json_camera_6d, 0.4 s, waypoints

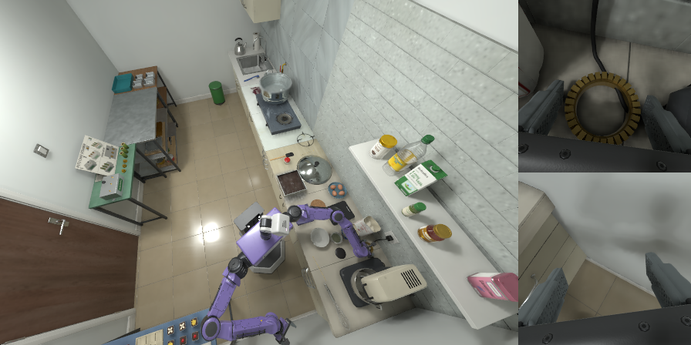R 186 994 1061, 57 70 43, -59 71 -38, 94. L 872 600 1381, 70 17 69, 27 83 -48, 94. Base. Camera 1553, -4 -50 -87
{"right": {"position": [0.186, 0.994, 1.061], "rotation": [0.570, 0.035, -0.821, -0.591, 0.711, -0.380], "gripper": 0.094}, "left": {"position": [0.872, 0.600, 1.381], "rotation": [0.655, -0.529, -0.539, 0.274, 0.831, -0.483], "gripper": 0.094}, "base": [0.000, 0.000, 0.000]}

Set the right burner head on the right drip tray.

{"right": {"position": [0.186, 0.994, 1.061], "rotation": [0.570, 0.035, -0.821, -0.591, 0.711, -0.380], "gripper": 0.094}, "left": {"position": [0.872, 0.602, 1.384], "rotation": [0.655, -0.529, -0.540, 0.272, 0.831, -0.485], "gripper": 0.094}, "base": [0.000, 0.000, 0.000]}
